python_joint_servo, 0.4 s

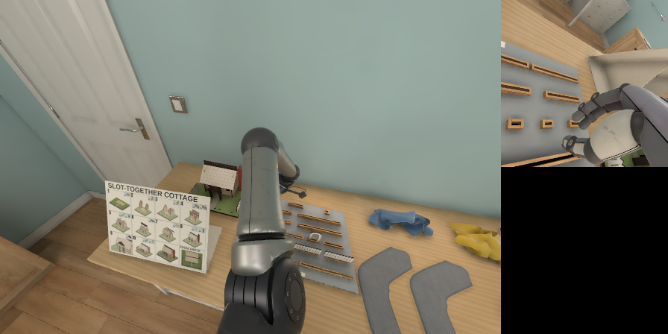R joints -36 120 101 87 -129 77 7, 109 -512 100, 1 3 -100, 67 74 3, 18, tips 13 24 104, 20 54 105, 6 54 105, -8 34 56. Torso joints 827. Base. Head -75 40. Camera 72 -85 710, 20 -74 -64, -96 -27 0
arm.servo_j([-0.631, 2.091, 1.757, 1.522, -2.246, 1.346, 0.121])
arm.gripper.move(0.018)
arm.move_thumb(0.013, 0.024, 0.104)
arm.move_index(0.020, 0.054, 0.105)
arm.move_middle(0.006, 0.054, 0.105)
arm.move_ring(-0.008, 0.034, 0.056)
torso.move(0.827)
base.move(0.000, 0.000, 0.000)
head.move(-1.301, 0.698)

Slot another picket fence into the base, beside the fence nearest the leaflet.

arm.servo_j([-0.652, 2.071, 1.641, 1.629, -2.404, 1.322, -0.300])
arm.move_middle(0.007, 0.055, 0.105)
arm.move_ring(-0.008, 0.034, 0.055)
head.move(-1.299, 0.699)
